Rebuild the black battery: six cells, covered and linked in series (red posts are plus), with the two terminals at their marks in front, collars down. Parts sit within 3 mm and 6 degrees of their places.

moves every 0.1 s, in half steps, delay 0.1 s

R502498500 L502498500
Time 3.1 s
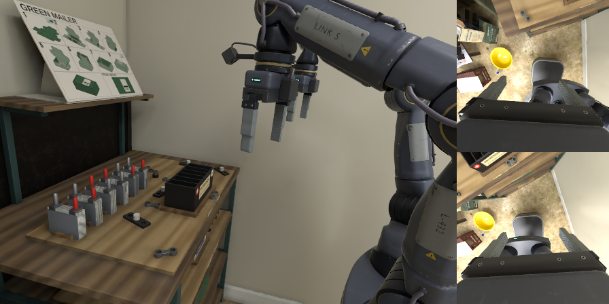C516 R560527456500600500556500583110e629500438 L522529371500600500556500583110e573501320

B503499502
B510496507
B520491514
B530486521
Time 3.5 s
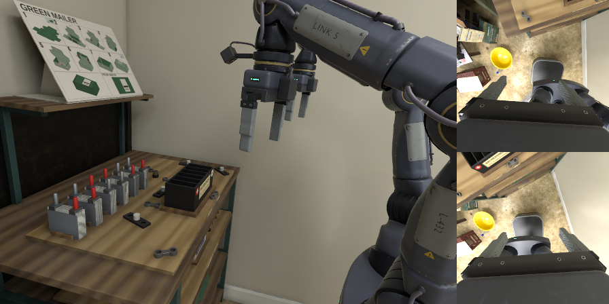C516 R557527456500600500555500584110e628500440 L521529371500600500555500584110e572501321

B540483527
B549480533
B555477538
L500500502 B559475541
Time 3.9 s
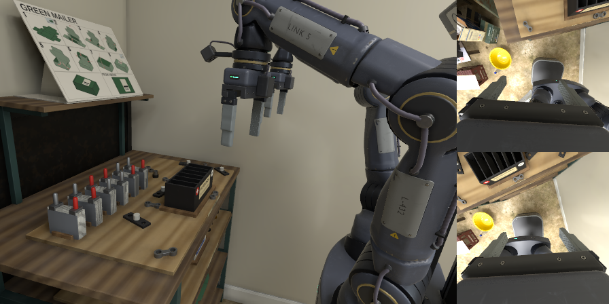C516 R540527466500600500548500588110e613500453 L511529378500600500548500588110e567501330

B564474544
B565474545
R502500500 B565473545
B564473545
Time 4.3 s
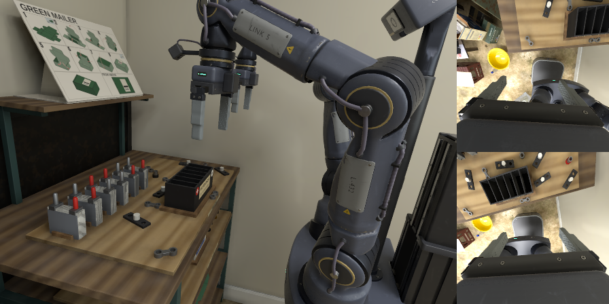C516 R513527477500600500536500593110e588500472 L495529386500600500536500593110e557501345

B560475541
B555478537
B548480533
B539483528
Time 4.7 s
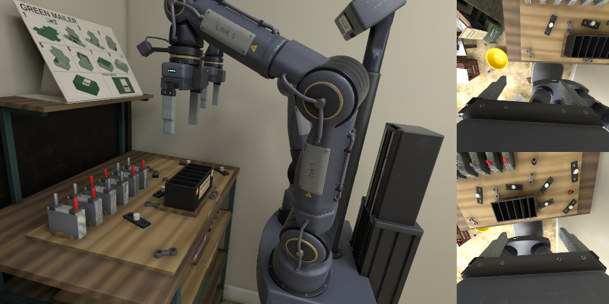C516 R486527484500600500525500597110e561500489 L479529392500600500525500597110e546501358

B530486521
B521491514
B511495508
hold
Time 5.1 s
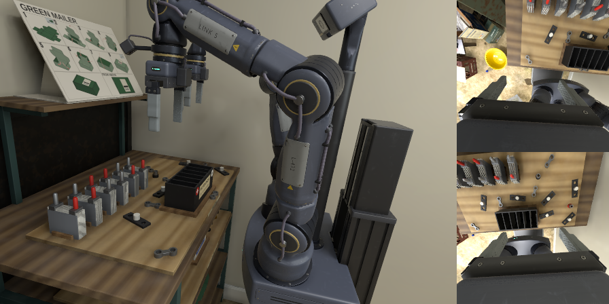C516 R474527486500600500520500598110e546500496 L472529394500600500520500598110e539501365

hold
hold
hold
hold
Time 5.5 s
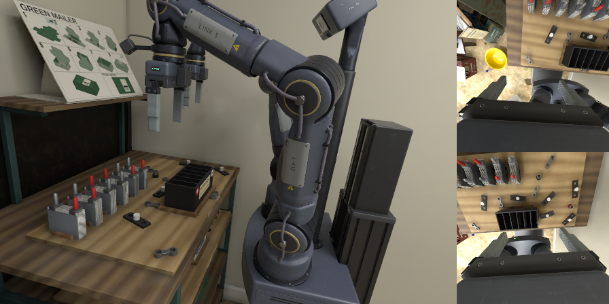C516 R474527485500600500520500598110e545500497 L472529393500600500520500598110e539501365

hold
hold
R493518506500482500474 L482514502500488500474
R480542511500462500500 L458532505500476500500
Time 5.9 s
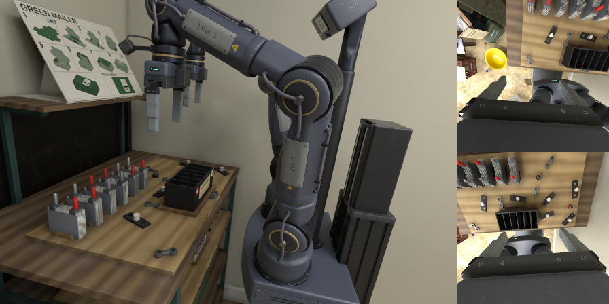C516 R474527486500600500519500598110e545500497 L472529393500600500519500598110e538501365

R467566515500438500500 L428554509500456500500
R461574519500422500500 L412568511500440500500
R459576519500412500500 L402576511500426500500
R461574519500408502500 L398578512500420502500
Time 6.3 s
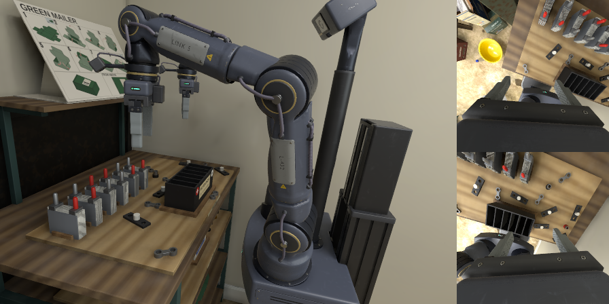C516 R466541489501600500473500596084e542501499 L456541395501600500485500599086e529501369

R463574518498408502500 L398578512498416502500
R465572518500410500500 L398578512498414502500
R461576519500410500500 L396580512500414502500
R459576517500416502500 L396580510500418502500
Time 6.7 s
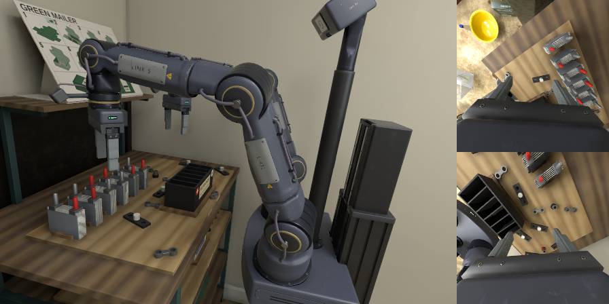C516 R458556492501600500420500560084e536503502 L435557397501600500432501573084e512506377

R467568515500434502500 L398578512500424502500
R476548511500458500500 L406570512500434502500
R489524506500480500500 L428554507500452502500
L450540507500470502500
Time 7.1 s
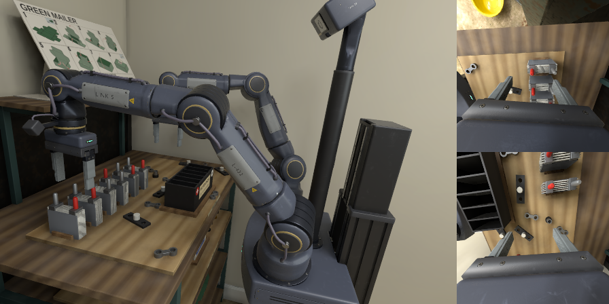C516 R452568495500600500403500525084e529507505 L416571399501600500406501535084e493517386

L474520504500486502500
hold
hold
hold
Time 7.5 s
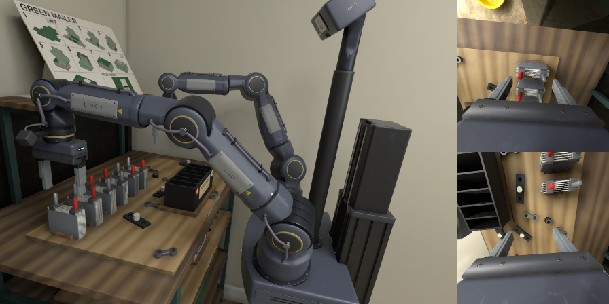C516 R451569495500600500402500522084e529508505 L409577400500600500402500521084e487524389

hold
hold
R504498501 L504496501
hold
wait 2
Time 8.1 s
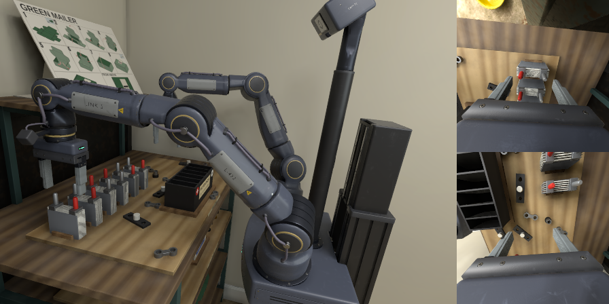C516 R451569495500600500402500522084e529507505 L409577400500600500402500522084e487523389

L502518498
L503536495
L503540495
L504530499500500500475
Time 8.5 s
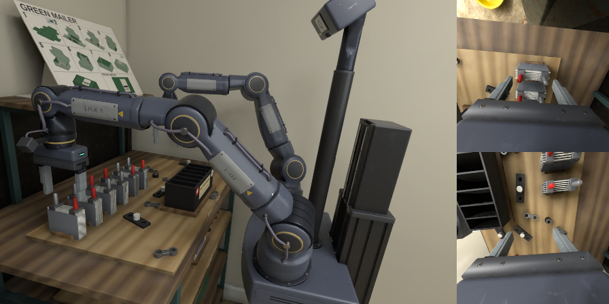C516 R451569495500600500402500522084e529507505 L409582399500600500402500522084e487523388

L502516502
L502504500
hold
hold
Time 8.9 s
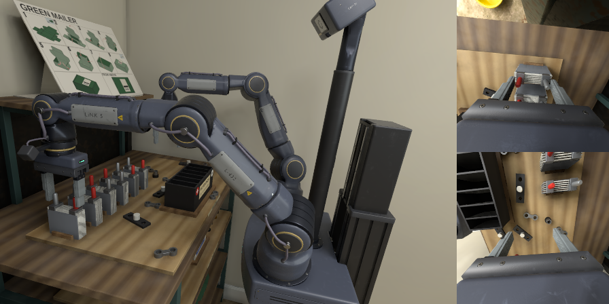C516 R451569495500600500402500522084e529507505 L409585399500600500402500522069e487523388

hold
L502494500
L502472502
L504442501
L510404506
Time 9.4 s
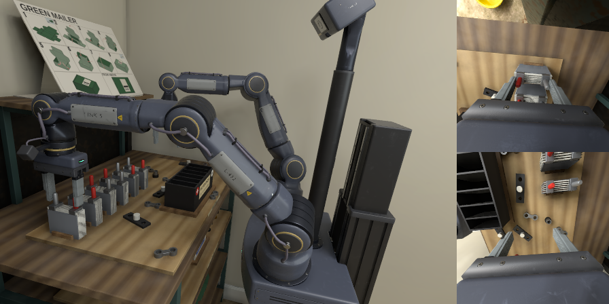C516 R451569495500600500402500522084e529507505 L409584399501600500402501522069e487523388

L519378510
L534370523
L552378534
L574402548
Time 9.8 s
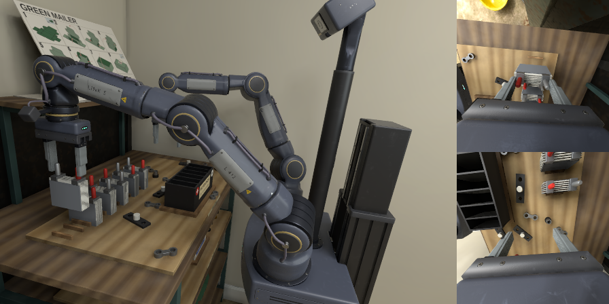C516 R451569495500600500402500522084e529507505 L413562401501600500402501521069e488522391

L592424558
L607452567
L611476570
L612498574
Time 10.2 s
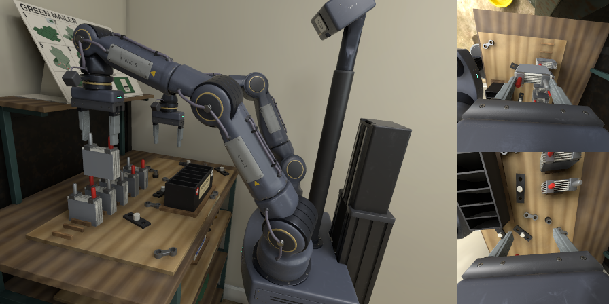C516 R451569495500600500402500522084e529507505 L427547411500600500402500522069e502510392

L612512572
L612524572
L609532569
L604538565
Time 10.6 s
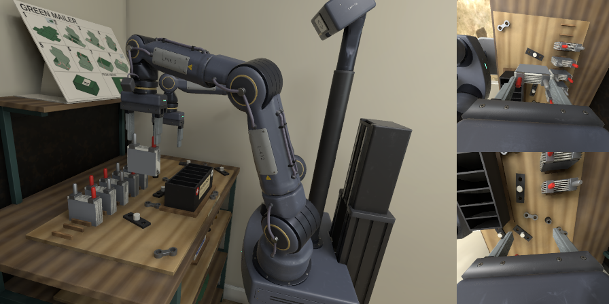C516 R451569496500600500402500522084e529507505 L453549428500600500402500522069e519501387

L597540563
L578534551
L554524533
L528510516
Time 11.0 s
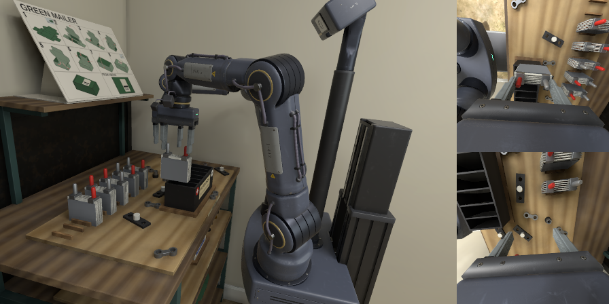C516 R451569496500600500402500522084e529508505 L470557439500600500402500522069e527499385

L509500504
hold
hold
hold
hold
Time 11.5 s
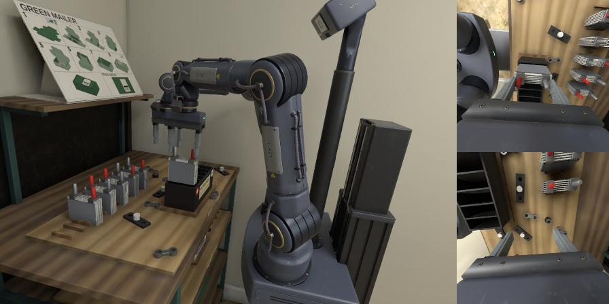C516 R451569496500600500402500522084e529508505 L475560443500600500402500522069e528499385

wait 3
L503500497
L503504495
L503512495
L503514497
